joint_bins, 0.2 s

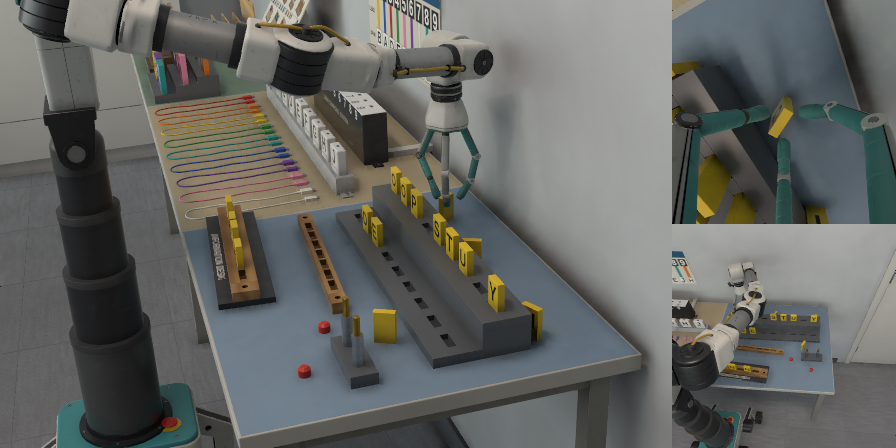R joints 71 16 -75 39 -110 81 -104, 696 -115 55, 0 0 -100, 59 -81 0, 38, tips 0 -24 199, 22 13 199, -23 13 199. Torso joints 443. Base. Camera 102 -1774 813, 19 89 -42, 97 -24 -6

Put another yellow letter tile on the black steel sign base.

126 126 128 124 128 125 126 43 128 131 128 126 126 128 131 127 128 128 128 128 128
